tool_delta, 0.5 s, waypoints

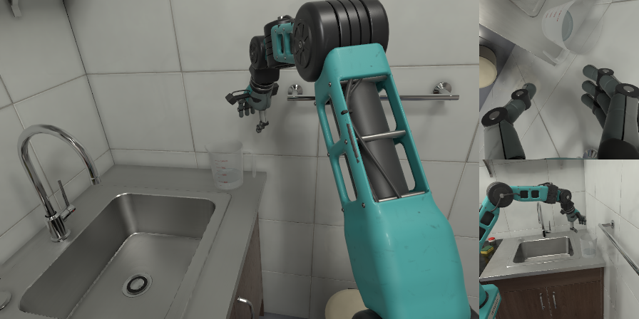R 13 332 824, -19 88 43, -43 -47 77, 53, tips 0 -34 122, 19 33 123, 0 33 123, -19 33 123. Camera 604, -4 48 87, 100 8 0

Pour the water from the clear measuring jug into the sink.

R560527584492515545501t500500500i500500500m500500500r500500500
